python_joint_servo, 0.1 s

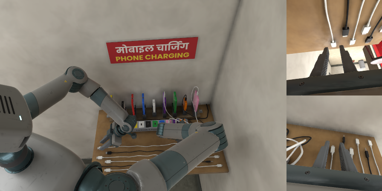R joints 71 30 -125 89 33 -97 -30, 623 -418 886, 36 -78 -51, -91 -42 0, 28. L joints 77 1 -127 92 97 -89 30, 391 103 888, -30 59 -75, -89 -45 0, 32. Torso joints 887. Base. Camera -13 -384 1962, 59 29 -76, 38 -92 -6
right.servo_j([1.236, 0.532, -2.175, 1.553, 0.570, -1.695, -0.518])
right.gripper.move(0.028)
left.servo_j([1.351, 0.012, -2.225, 1.601, 1.692, -1.555, 0.522])
left.gripper.move(0.032)
torso.move(0.887)
base.move(0.000, 0.000, 0.000)

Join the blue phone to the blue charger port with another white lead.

right.servo_j([1.235, 0.531, -2.175, 1.550, 0.571, -1.692, -0.519])
right.gripper.move(0.019)
left.servo_j([1.349, 0.010, -2.225, 1.598, 1.693, -1.555, 0.521])
left.gripper.move(0.023)
